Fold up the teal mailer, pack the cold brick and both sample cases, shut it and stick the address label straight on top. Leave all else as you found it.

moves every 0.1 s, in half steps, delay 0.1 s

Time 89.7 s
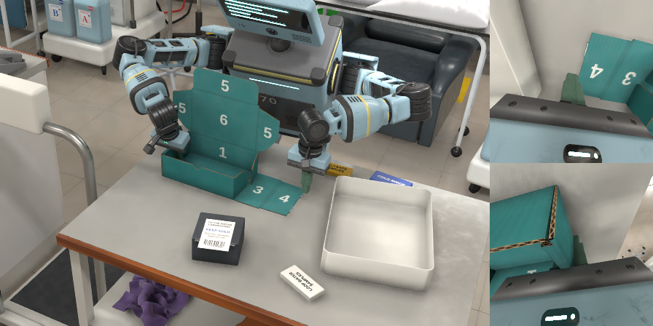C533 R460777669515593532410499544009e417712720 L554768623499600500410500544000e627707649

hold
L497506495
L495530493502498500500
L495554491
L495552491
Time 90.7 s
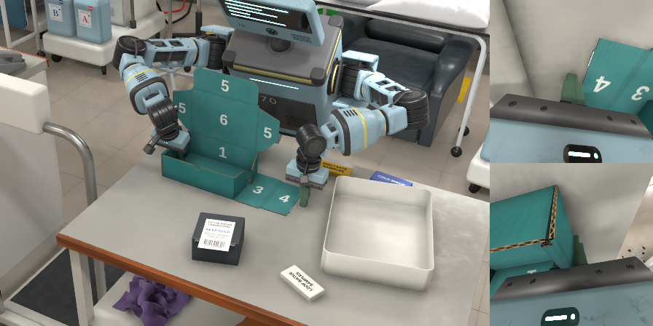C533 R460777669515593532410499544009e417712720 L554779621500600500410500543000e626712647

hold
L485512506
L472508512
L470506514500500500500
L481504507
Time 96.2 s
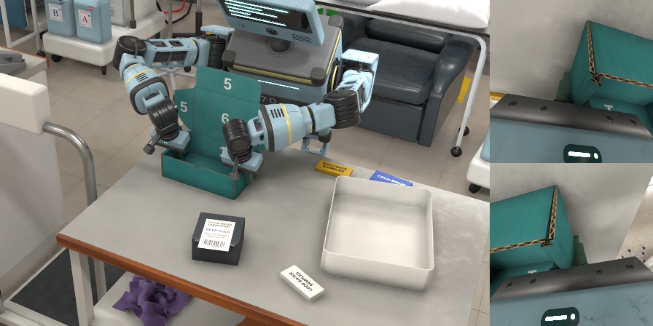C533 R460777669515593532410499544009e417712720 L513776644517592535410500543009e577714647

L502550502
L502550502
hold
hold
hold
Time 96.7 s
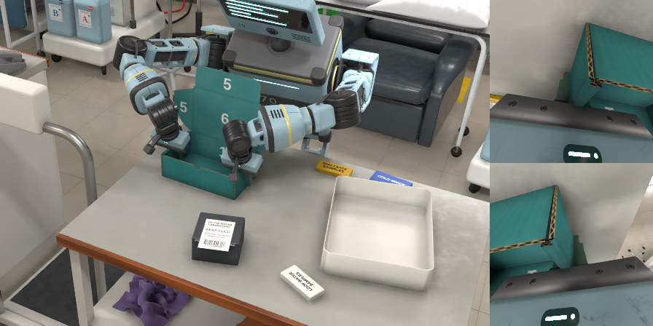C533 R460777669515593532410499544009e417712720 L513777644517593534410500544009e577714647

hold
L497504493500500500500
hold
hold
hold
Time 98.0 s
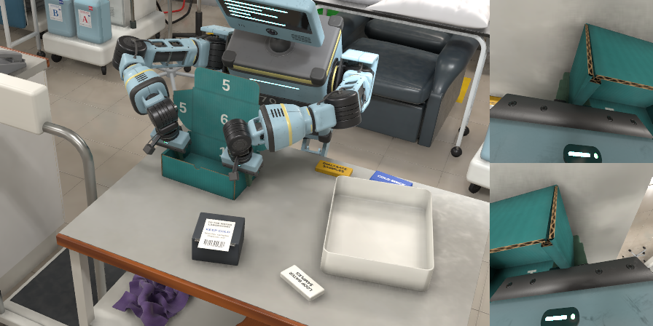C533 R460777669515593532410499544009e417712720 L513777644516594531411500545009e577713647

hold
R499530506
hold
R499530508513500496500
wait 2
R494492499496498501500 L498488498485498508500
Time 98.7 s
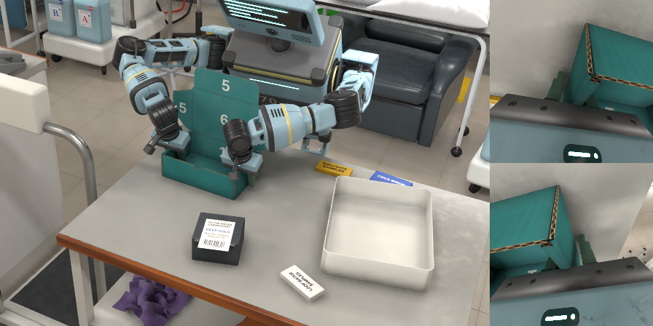C533 R460778669516594531410500544028e417712721 L513777644516593532411500545028e577713647

R491454493480498511503 L501464496467498515505
R492410485467498517500 L505426493459500520500
R491392480461494518500 L516404488458506522514
R492416471468472511500e502454525 L554428476476526515500
R493452463479448507500 L592466465493548505509
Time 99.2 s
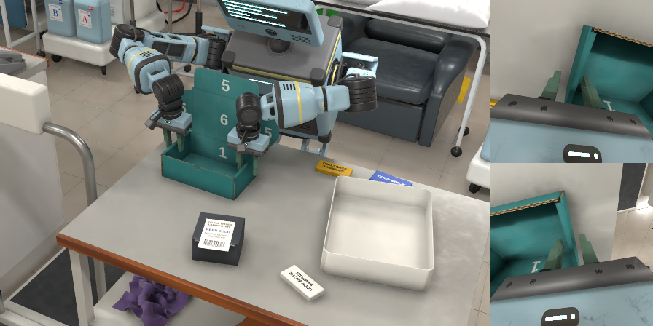C533 R458764666506599513409500542031e415703728 L513765642504600508410500544040e590699648

R495478455490434502500 L611486458500558500500
R498490459498428502500 L613486458502558500510e605512503
R497496463500426502500 L613486462502558498500e601512511
R500498462500426500500 L611488464500558498508e593514516
R504502462500426500500 L602490465500554500500
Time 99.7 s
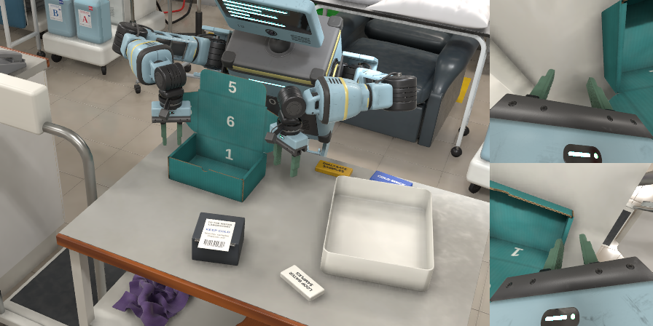C533 R457754655499600500401499483031e418701724 L542756631500600500444500583062e618700649

R506502462498426500500 L588490469502546500500
R508504463498426500500 L553494482500528498500
R509508465500428502500e523510469
R511524467500436502500e520514473
R510544473498446500500e514520476 L498500500
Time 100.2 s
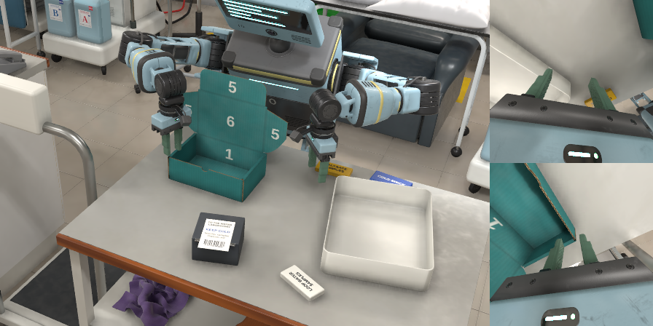C533 R459755645500600500436500423031e424705715 L561753625500600500475500597070e633703652

R506562485498468500500
R501564494500490500469
R498542500
R500516502
hold
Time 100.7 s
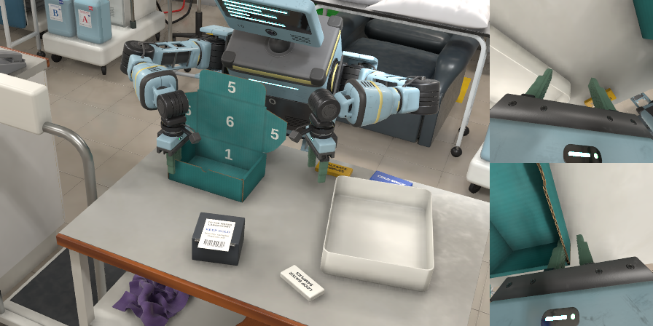C533 R460768641500600500457500409022e425711712 L561753625501600500474500597070e633703652

hold
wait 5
L500500502
hold
hold
hold
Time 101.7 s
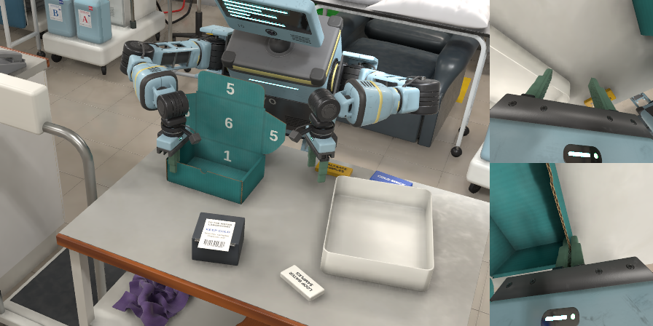C533 R460768642500600500457500410002e425711712 L561753625501600500474500597070e633703652

R491502523500524500500
R483502548500550500500
R480502566500566498500 L500498500
R485502575500572498500
R494502578502574498500e463486559 L500500500
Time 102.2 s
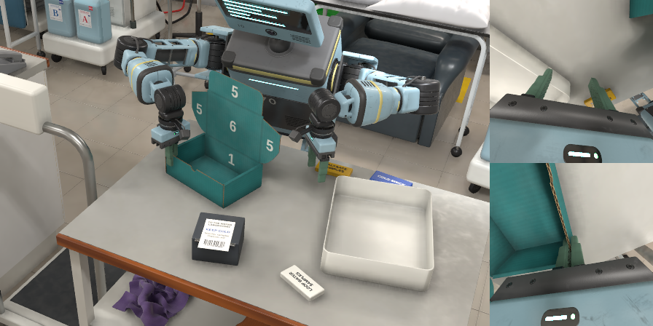C533 R456768652500600499426499433002e419710719 L561753625501600500474500597070e633703652

R505502576502576498500
R513502573502576498500
R520502568502576498500
R529502561500576498500
R538502554502576498500e495486518
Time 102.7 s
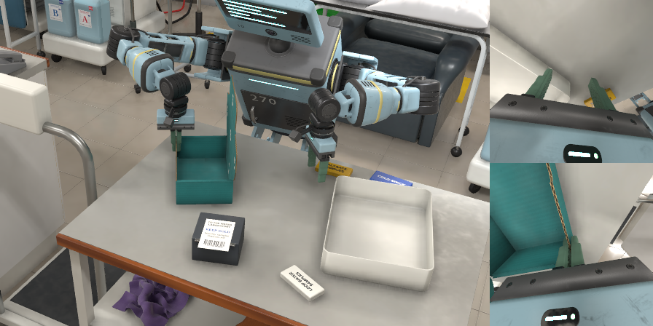C533 R459768672499600499400499499002e411707732 L561753625501600500474500597070e633703652

R546502547502576498500e503482505
R549502540502576498500e507482497
R552502530503576496500e514480486
R556502520503576496500
R557502511502576498500
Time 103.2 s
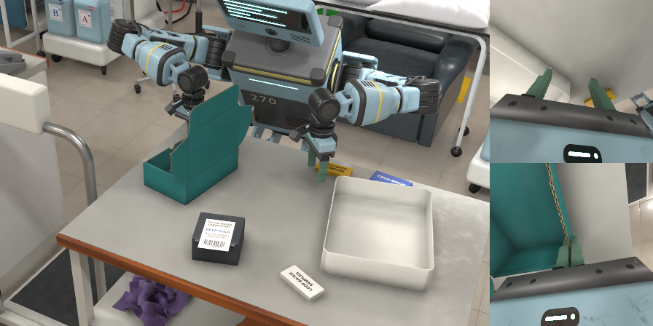C533 R472768682499600499424500565002e412702733 L561753625501600500474500597070e633703652

R555502500505576497500
R552502490503576496500e536478461
R551502481503578496500e540476460
R547502471503578496500e540480460
R542502464501576496500e540486461
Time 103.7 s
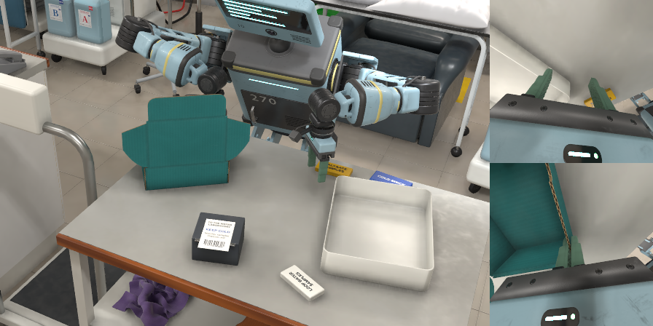C533 R485768681498600499479500598002e422696723 L561753625501600500474500597070e633703652

R534502461501570496500e535488469
R526502463501558496500
R514502476501534496500
R505502491
hold
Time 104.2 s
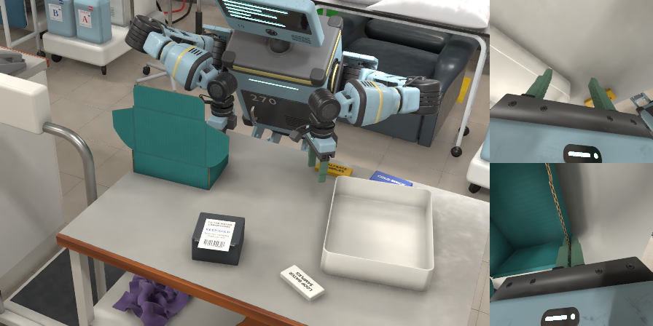C533 R493768673499600500534500594002e431692715 L561753625501600500474500597070e633703652

R500502498498502498500
hold
hold
R500500500500500500500
hold
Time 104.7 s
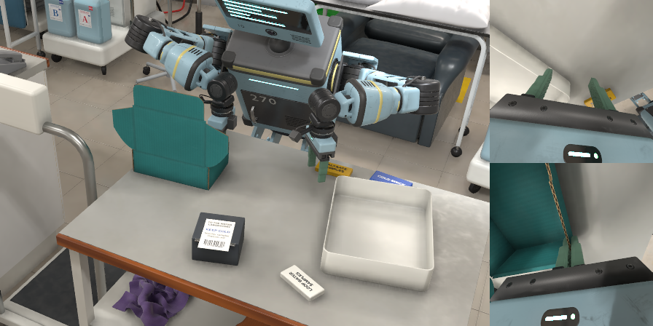C533 R493768673499600500535500594002e431692715 L561753625501600500474500597070e633703652

hold
hold
R500500498500500500528
hold
hold
hold
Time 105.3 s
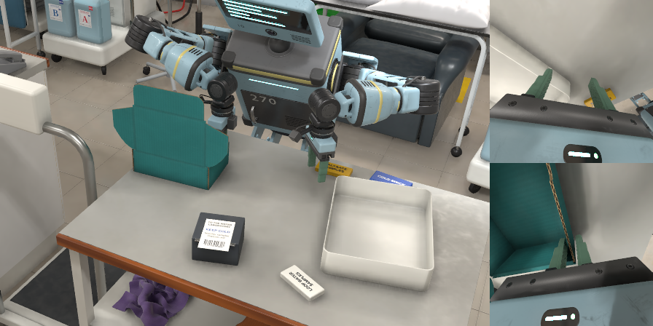C533 R493768673499600500535500594018e431692715 L561753625501600500474500597070e633703652

R500498500500500500506
R500474500500500498500
R498444498500500498508
R498428498
R500428500
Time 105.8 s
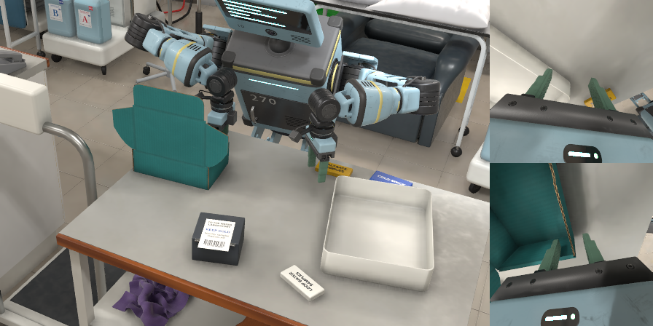C533 R493762673500600500535500594044e431690717 L561753625501600500474500597070e633703652

R500452500
R500482500
hold
hold
hold
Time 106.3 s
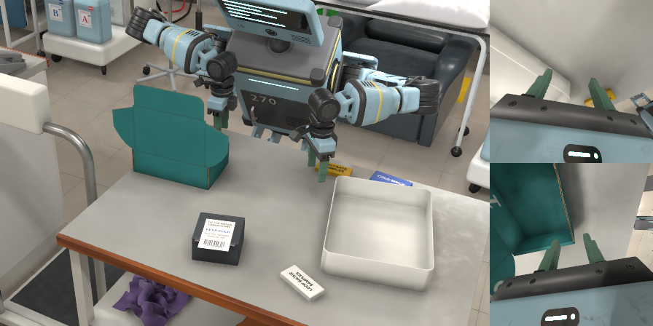C533 R493752673500600500535500594044e431686720 L561753625501600500474500597070e633703652

hold
R500500500
R500500502
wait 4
B499499500
B499498500
B499496500
R500500500 B498495500
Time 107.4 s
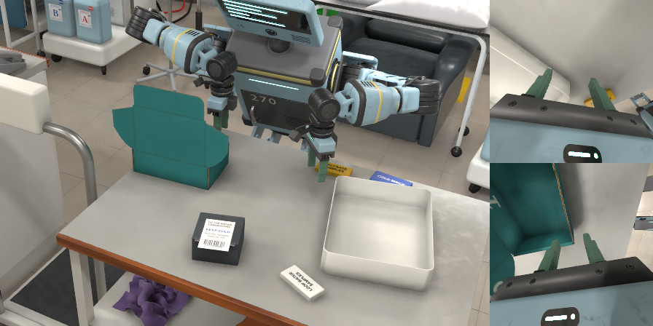C533 R493752673500600500535500594044e431686720 L561753626501600500474500597070e633703653

B498495500
B497494500
B497494500
B497493500
B497492500
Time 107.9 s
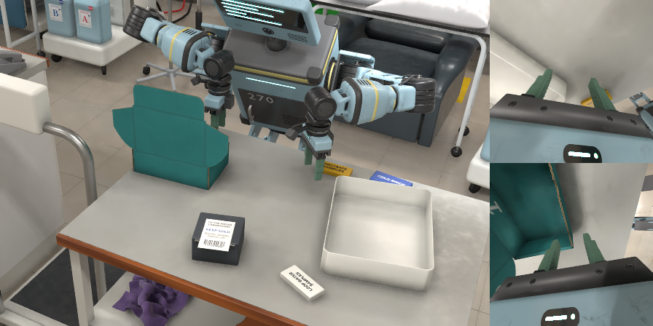C533 R490752676500600500535500594044e428686722 L558753628501600500474500597070e631703655

B496491500
B496491500
B496491500
B496491500
B495490500
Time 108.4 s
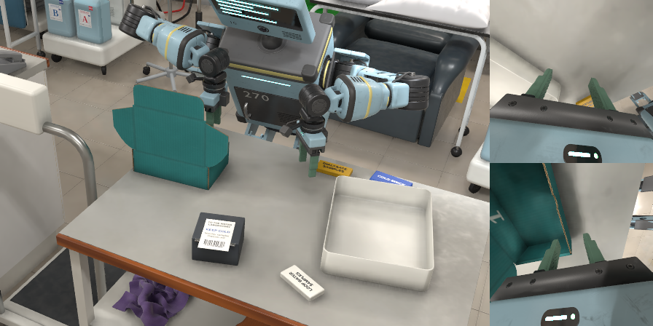C533 R487752679500600500535500594044e424686726 L554753631501600500474500597070e627703659

B495490500
B496490499
B496491499
B496492500
B496492500
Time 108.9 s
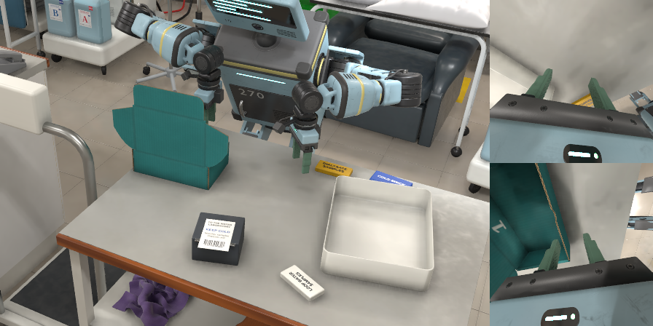C533 R482752683500600500535500594044e420686730 L550753635501600500474500597070e622703663

B496492500
B497492500
B497493500
B498494500
B498495500
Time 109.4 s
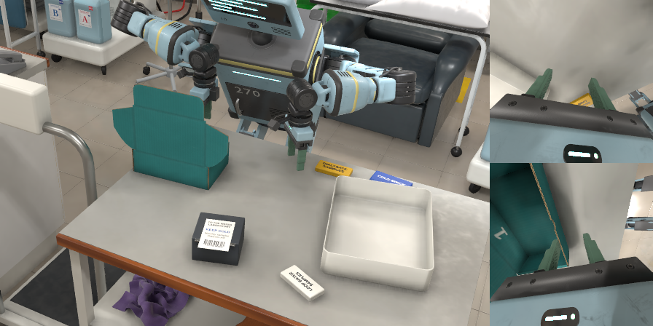C533 R479752687500600500535500594044e417686734 L547753639501600500474500597070e619703666

B498496500
B498497500
B499498500
hold
hold
